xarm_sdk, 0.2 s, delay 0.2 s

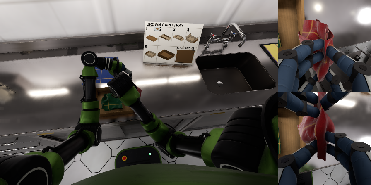R 458 -14 201, 44 -44 -78, 1 -87 49, 0, tips 0 -11 147, 12 7 148, -12 6 148. L 523 -9 203, -13 -48 -87, 0 -87 49, 0, tips 0 9 147, 12 -9 148, -12 -8 148. Base. Camera 99 -9 813, 48 -7 -88, -15 -99 0
right.set_servo_cartesian([457.8, -14.3, 201.1, 147.8, -22.0, 13.9])
right.set_gripper_position(1)
right.move_thumb(0.0, -10.8, 146.7)
right.move_index(11.5, 6.7, 147.8)
right.move_middle(-11.5, 6.1, 148.0)
left.set_servo_cartesian([523.3, -9.2, 203.2, 150.6, 6.4, -3.5])
left.set_gripper_position(2)
left.move_thumb(0.0, 9.1, 146.7)
left.move_index(11.5, -8.6, 148.1)
left.move_middle(-11.5, -8.0, 147.8)
base.move(0.0, 0.0, 0.0)

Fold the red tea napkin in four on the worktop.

right.set_servo_cartesian([464.9, -77.5, 195.5, 152.4, -23.2, 11.7])
right.set_gripper_position(0)
right.move_thumb(0.0, 3.9, 140.0)
right.move_index(11.5, -4.2, 143.0)
right.move_middle(-11.5, -6.3, 142.2)
left.set_servo_cartesian([530.0, -72.7, 198.2, 155.1, 6.4, -3.0])
left.set_gripper_position(0)
left.move_thumb(0.0, -6.0, 139.5)
left.move_index(11.5, 4.3, 142.8)
left.move_middle(-11.5, 4.3, 142.4)
base.move(0.0, 0.1, 0.0)
